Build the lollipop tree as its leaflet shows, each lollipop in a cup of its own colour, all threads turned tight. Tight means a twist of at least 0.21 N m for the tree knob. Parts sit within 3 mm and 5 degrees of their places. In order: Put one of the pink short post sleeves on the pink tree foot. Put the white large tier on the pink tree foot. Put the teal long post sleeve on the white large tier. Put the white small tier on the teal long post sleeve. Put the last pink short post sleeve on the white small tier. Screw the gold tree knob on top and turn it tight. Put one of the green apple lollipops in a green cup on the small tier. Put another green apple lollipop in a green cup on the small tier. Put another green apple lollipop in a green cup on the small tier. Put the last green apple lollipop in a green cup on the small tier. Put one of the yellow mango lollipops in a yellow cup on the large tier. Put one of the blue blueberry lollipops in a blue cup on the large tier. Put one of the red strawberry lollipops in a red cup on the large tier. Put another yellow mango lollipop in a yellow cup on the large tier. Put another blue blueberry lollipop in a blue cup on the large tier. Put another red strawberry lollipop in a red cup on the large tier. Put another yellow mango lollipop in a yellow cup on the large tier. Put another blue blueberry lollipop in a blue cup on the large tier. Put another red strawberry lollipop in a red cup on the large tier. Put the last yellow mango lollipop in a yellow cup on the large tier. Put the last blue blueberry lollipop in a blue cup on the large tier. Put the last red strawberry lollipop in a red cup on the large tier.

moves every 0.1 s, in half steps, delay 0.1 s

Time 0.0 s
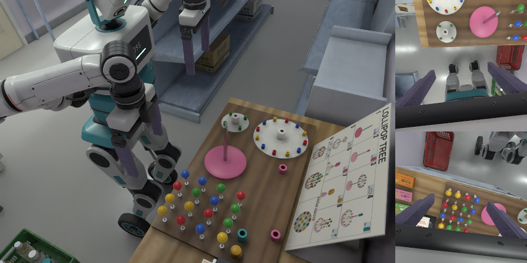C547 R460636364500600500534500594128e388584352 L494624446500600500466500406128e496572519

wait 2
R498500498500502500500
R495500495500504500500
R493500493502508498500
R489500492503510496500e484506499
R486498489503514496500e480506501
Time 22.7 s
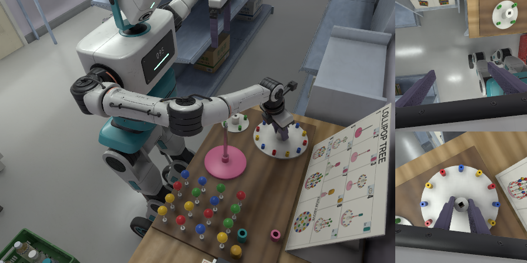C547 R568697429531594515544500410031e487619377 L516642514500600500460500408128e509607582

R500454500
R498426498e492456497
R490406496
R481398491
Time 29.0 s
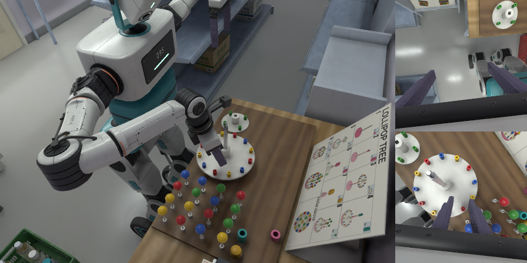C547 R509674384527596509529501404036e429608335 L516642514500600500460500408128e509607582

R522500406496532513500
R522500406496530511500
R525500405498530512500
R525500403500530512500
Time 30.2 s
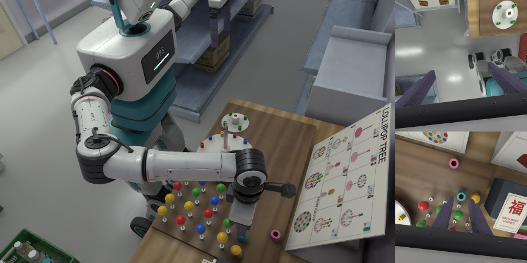C547 R521682333500600501464501407036e446610340 L516643514500600500460500408128e509607582

R500520500
hold
hold
hold
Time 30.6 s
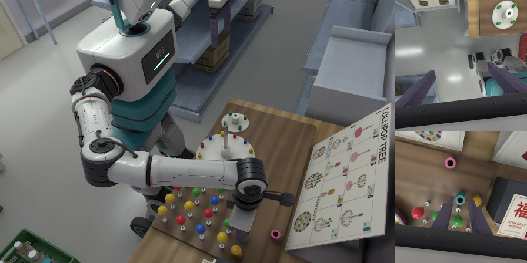C547 R521687333500600500462500407036e446612339 L516642514500600500460500408128e509607582

R502514502
R501528504
R499530504
R500524502
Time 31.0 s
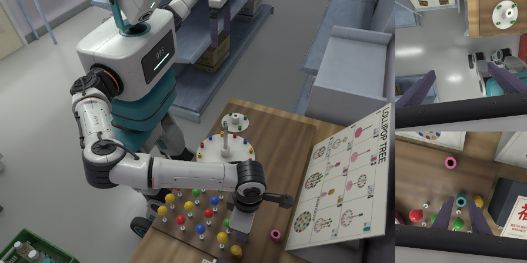C547 R521691334500600500462500407036e446613339 L516643514500600500460500408128e509607582

R500514500
hold
hold
R500500500500500500480
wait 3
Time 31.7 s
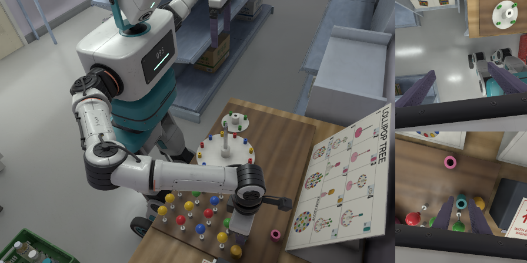C547 R521694334500600500462500407036e447615339 L516642514500600500460500408128e509607582

hold
hold
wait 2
R500478500500498500500
R502454500500494500500
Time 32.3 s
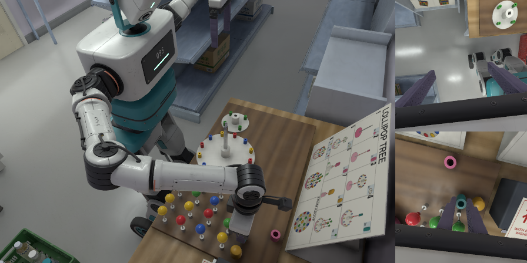C547 R521694334500600500462500407025e447615339 L516642514500600500460500408128e509607582

R511436506500486500500
R522432514500478502500
R530446524500480502500e533472522
R533464534500484500500
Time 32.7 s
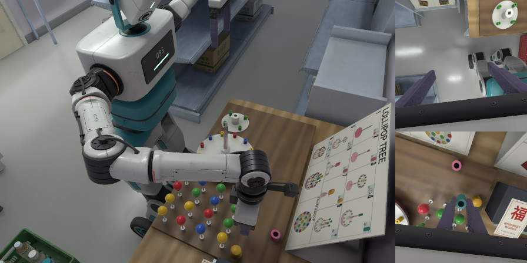C547 R523681335500600500472500404025e449610341 L516642514500600500460500408128e509607582

R521462552500488500500
R506450572500490500500
R493446578500486500500
R487448577502482500500
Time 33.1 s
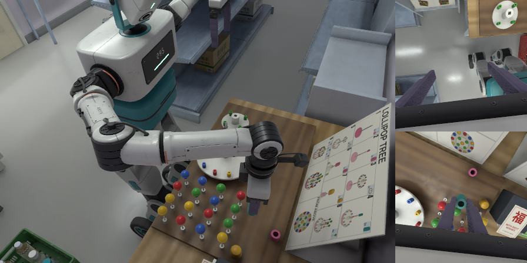C547 R528672346500600500482500402025e453605344 L516642514500600500460500408128e509607582

R486452571502476500500
R484454568502468500500
R484452570502464500500
R481448574500464502500
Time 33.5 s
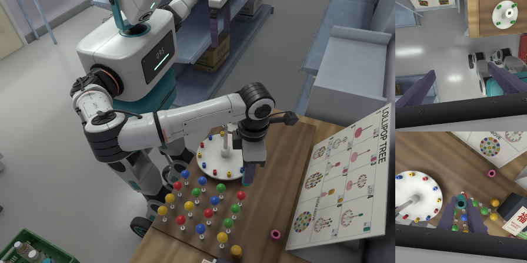C547 R526662361501600500497500400025e452599346 L516642514500600500460500408128e509607582

R478446577500464502500
R478444581502466500500e507466519
R475442583502468500500e508464524
R475442583502468500500e512466526
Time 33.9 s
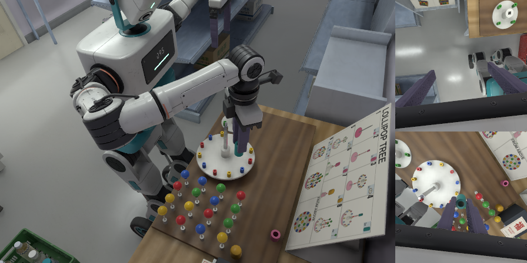C547 R521648380500600500528500404025e453593349 L516642514500600500460500408128e509607582

R476444581502470502500
R477452573500474502500
R485478552500478500500
R491502531502482500500
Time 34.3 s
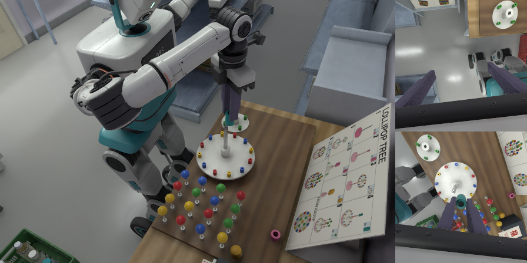C547 R515636398500600500549500413025e456586355 L516642514500600500460500408128e509607582

R495522515502490500500
R499532504500494500500
R500522500
hold
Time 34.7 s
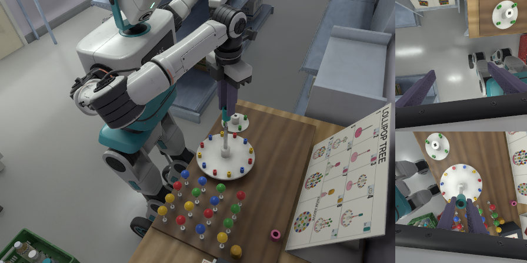C547 R514640402500600500558500418025e457587355 L516642514500600500460500408128e509607582

hold
hold
R500504498
R499508496
R498508498
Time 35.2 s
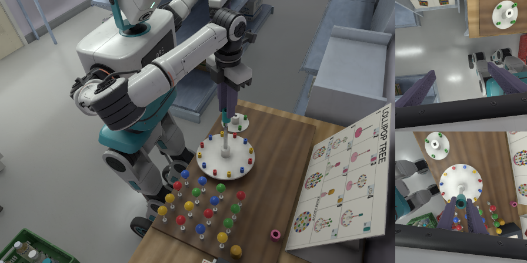C547 R514641402500600500558500418025e457587355 L516642514500600500460500408128e509607582

R500504500
R500512500
R500524500
R500528500
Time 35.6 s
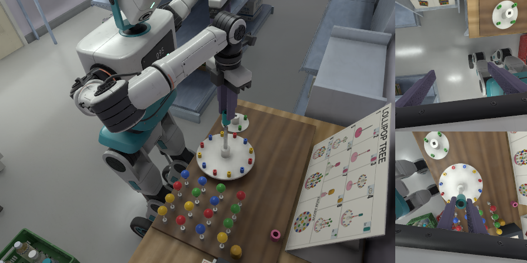C547 R514643402500600500558500418025e457588354 L516642514500600500460500408128e509607582

R500530500
R500536500
R500542500
R500564500
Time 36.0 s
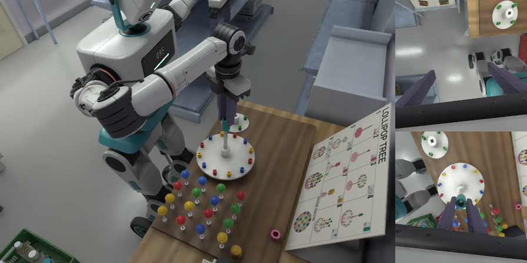C547 R514650402500600500558500418025e457591353 L516642514500600500460500408128e509607582

R500582500e504528489
R500580500e504526490
R500562500
R500542500
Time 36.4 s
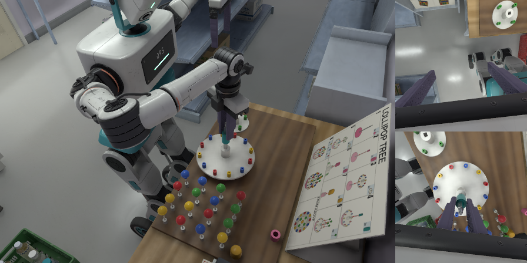C547 R514666402500600500558500418025e459597351 L516643514500600500460500408128e509607582

R500528500
R500514500
hold
hold
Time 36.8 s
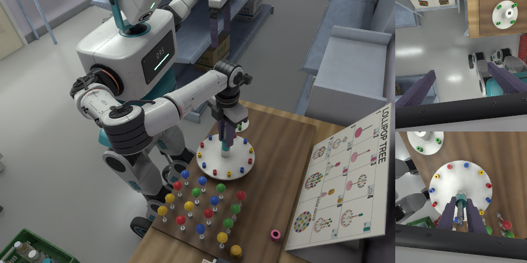C547 R514673402500600500558500418025e459600350 L516642514500600500460500408128e509607582

R500500500502500500517
hold
R500500500500500500500
hold
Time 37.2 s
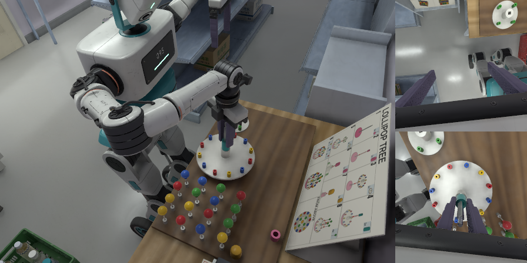C547 R514673402500600500558500418025e459600350 L516642514500600500460500408128e509607582

hold
hold
R509494506
R524484516
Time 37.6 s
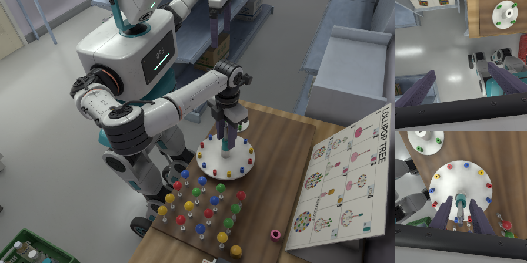C547 R514673402500600500558500418042e459600350 L516642514500600500460500408128e509607582

R533478530
R534480540502496498500
R527490553505488493500
R520502574508480489500
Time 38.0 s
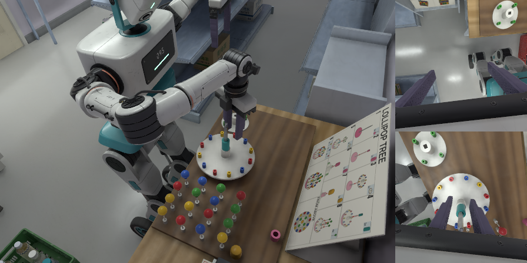C547 R521669409501600501560501420042e465599355 L516643514500600500460500408128e509607582

R515510590511476486500
R514512596513476486500e526506525
R514510598514476488500e529506529
R515512600514474488500
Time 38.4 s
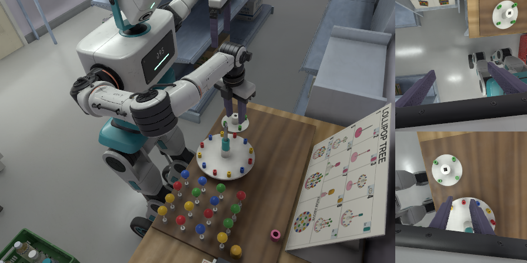C547 R524671429509599510573500432042e472600361 L516642514500600500460500408128e509607582

R514516594516474489500
R510522581516476489500
R506536558514478490500
R504554537514478490500
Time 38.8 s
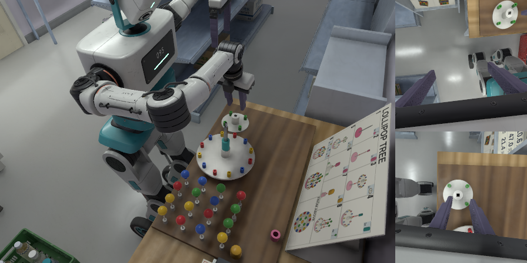C547 R527675449514596523585500447042e479604368 L516643514500600500460500408128e509607582

R503556519511484494500
R501544504507494497500
R500528500
hold
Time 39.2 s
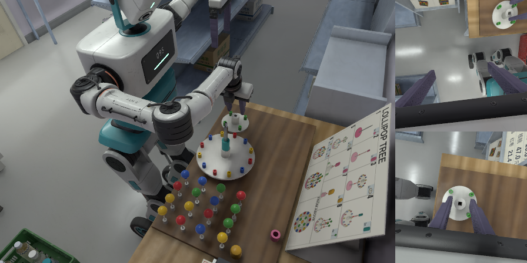C547 R528686452515594531590500456042e480613367 L516642514500600500460500408128e509607582

hold
hold
R500516500
R500532500
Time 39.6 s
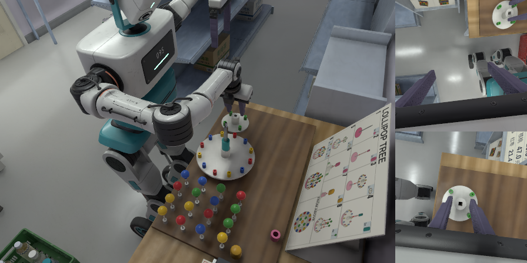C547 R528687452515594531589500455042e480614367 L516642514500600500460500408128e509607582

R500538500
R500538500
R500532500
R500522500
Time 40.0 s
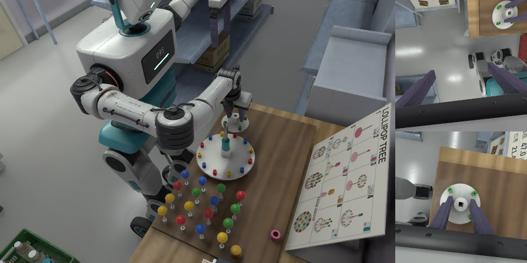C547 R527695452515594531590500455042e481618367 L516642514500600500460500408128e509607582

R500512500
hold
hold
R500500500500500500481
hold
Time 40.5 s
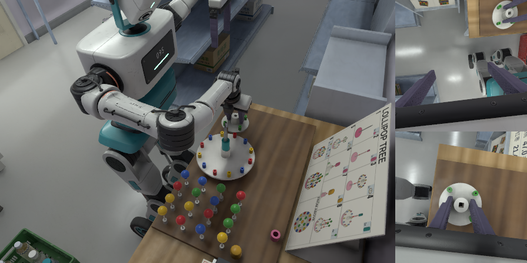C547 R527697452515594531590500455042e481620367 L516642514500600500460500408128e509607582

hold
hold
hold
hold
R500478498e498480500
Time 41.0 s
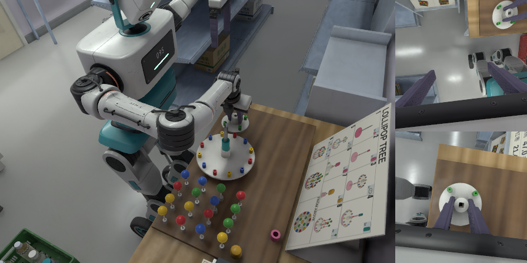C547 R527697452515594531590500455031e481620367 L516642514500600500460500408128e509607582

R500452498
R499424496
R496408489
R494400479
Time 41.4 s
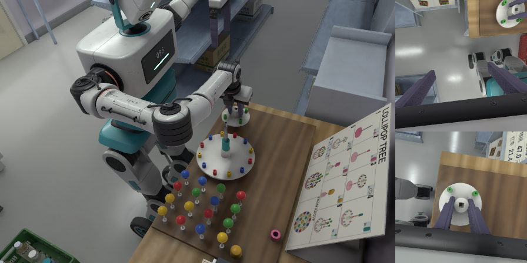C547 R527685451516594531589500455031e480614366 L516643514500600500460500408128e509607582

R492402466
R488406453
R486412443
R483420436
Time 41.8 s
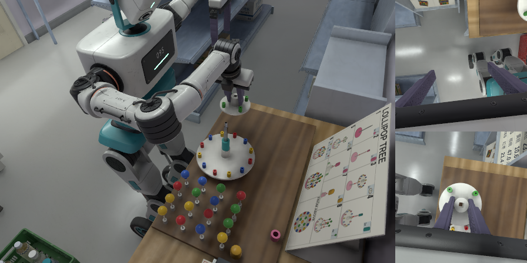C547 R525663443516594531589500455031e473605361 L516643514500600500460500408128e509607582

R482426430
R481430424
R479434419e447480466
R478438417
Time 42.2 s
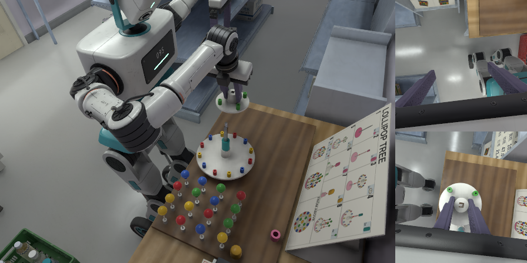C547 R521647427516594531590500455031e462600352 L516643514500600500460500408128e509607582

R478444415
R481458420
R484476428
R488508449
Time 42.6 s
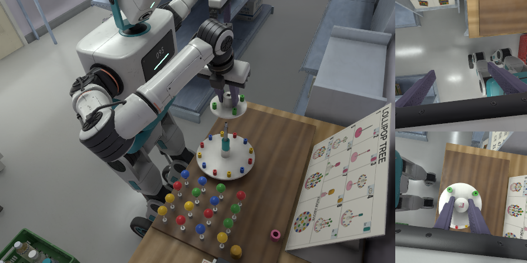C547 R516636409516594531590500455031e451599345 L516642514500600500460500408128e509607582

R493536470
R496544487
R499538496
R500522500
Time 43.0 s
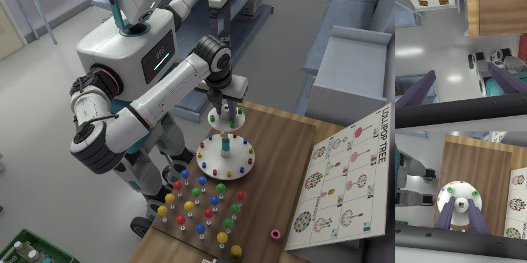C547 R514643403515594531590500455031e446603341 L516642514500600500460500408128e509607582

hold
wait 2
R500502502
R498506502
hold
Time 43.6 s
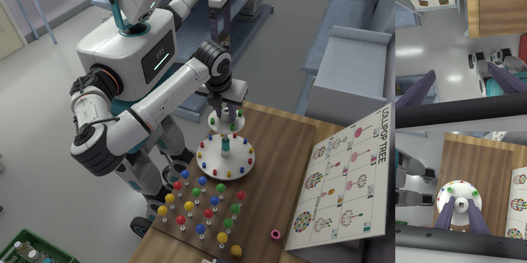C547 R514645403515594531589500455031e445604341 L516642514500600500460500408128e509607582

R500504500
R500512500
R500522500e494504497
R500528500e494504497
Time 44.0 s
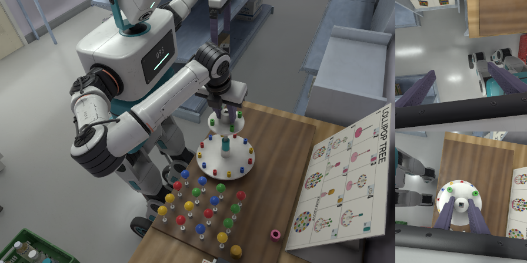C547 R514646403515594531589500455031e445605341 L516642514500600500460500408128e509607582

R500530500
R500536500
R500542500
R500550500
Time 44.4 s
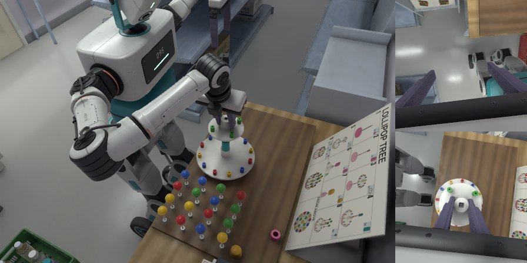C547 R514653403515594531590500455031e444607340 L516642514500600500460500408128e509607582

R500556500
R500544500
R500528500
R498514500
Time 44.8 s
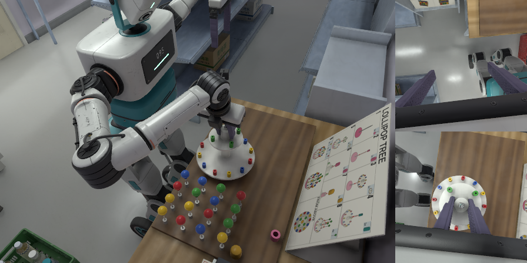C547 R514665403515594531590500455031e444612338 L516642514500600500460500408128e509607582

hold
hold
R500500500500500500511
hold
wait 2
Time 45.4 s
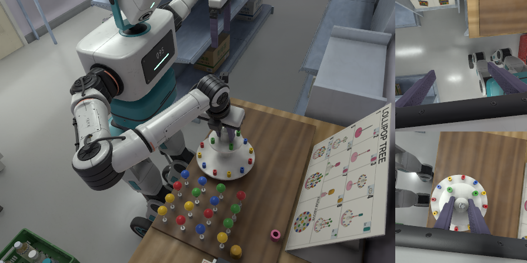C547 R514666403515594531589500455031e444613338 L516643514500600500460500408128e509607582

hold
hold
R497490493
R489472480
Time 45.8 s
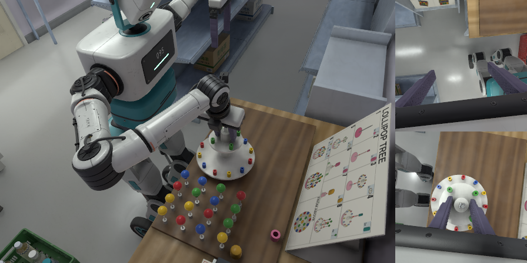C547 R514666403515594531590500455042e444613338 L516643514500600500460500408128e509607582

R483456467
R482446460
R491458456500506500500
R510486453500518500500
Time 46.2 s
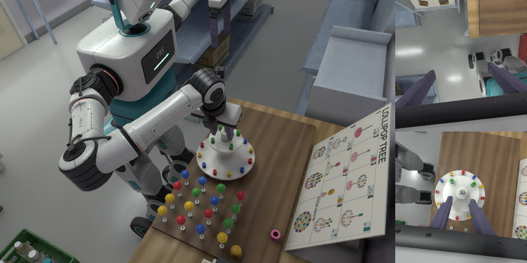C547 R511658397516594531589500455042e438611337 L516642514500600500460500408128e509607582

R531512440500536502500e483500495
R550528419500554502500e487504496
R561536403500566500500e490508496
R562542399500572500500
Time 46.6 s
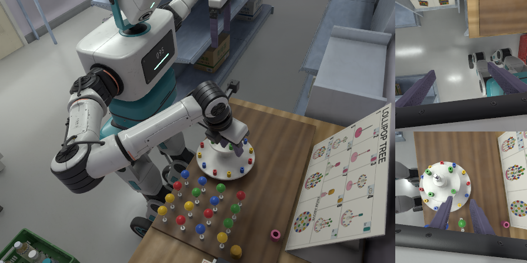C547 R519660380524594525570501429042e434611336 L516643514500600500460500408128e509607582

R562540397498572500500
R562540397498566500500
R562540397498564500500
R560540397498564500500
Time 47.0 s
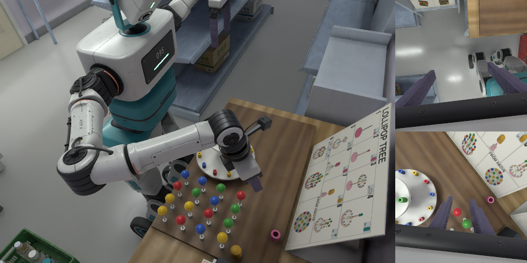C547 R532668357532594509525501403042e436613336 L516642514500600500460500408128e509607582

R555542404498562498500
R549544417498560498500
R535552439498558500500e538506515
R521564463496552499500
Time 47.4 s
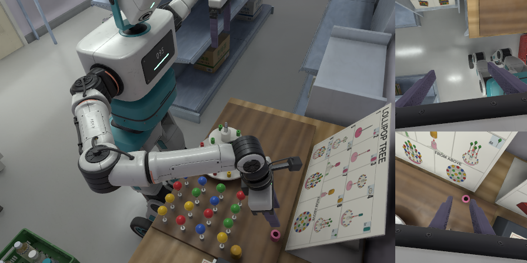C547 R543678337533594494478501403042e445616338 L516642514500600500460500408128e509607582

R512564480496538499500
R503552492498518498500
R500532500500506498500
R500514500
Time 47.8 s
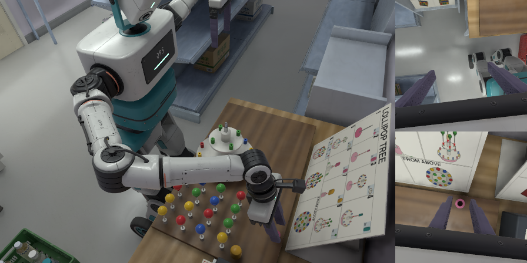C547 R545690333531594485456500410042e450619340 L516643514500600500460500408128e509607582

hold
hold
hold
R500518502
R497536504
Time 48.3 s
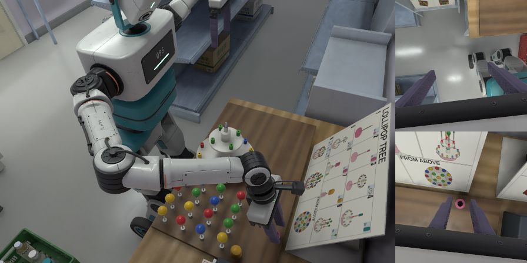C547 R545691333531594485456500410042e450620340 L516642514500600500460500408128e509607582

R497538504
R500528500
R500514500
R500504500
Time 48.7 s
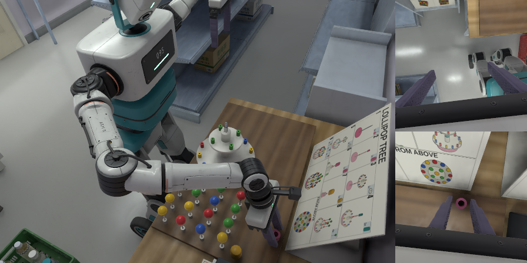C547 R545698334531594485456500410042e450623340 L516642514500600500460500408128e509607582

hold
R500500500500500500475
hold
hold
hold
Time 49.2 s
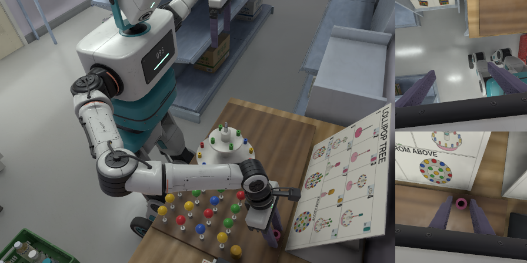C547 R545699334531594485456500410035e450623340 L516642514500600500460500408128e509607582

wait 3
R500500500500500500490
hold
hold
R500480500500498500500
R500456502500496500500
R496432513500488500500
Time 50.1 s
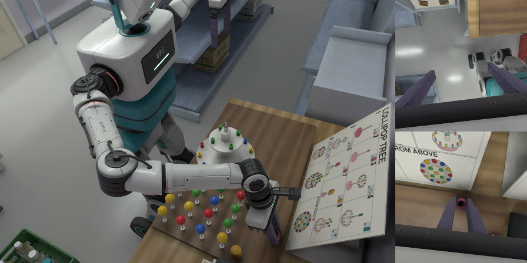C547 R545699334531594485456500410024e450622340 L516642514500600500460500408128e509607582

R489420531500480500500
R477424551500478502500
R468436570500476502500
R464442577500476500500e473470493
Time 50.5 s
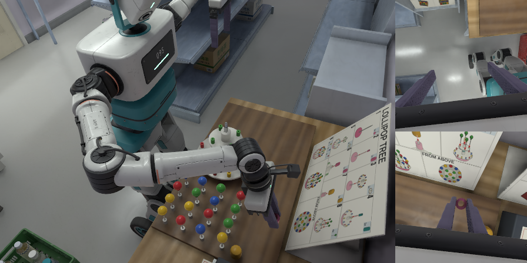C547 R543683338533594488466500406024e446616339 L516642514500600500460500408128e509607582

R464444581502478500500
R464446581502478502500
R464446581502478502500
R462446581502478502500
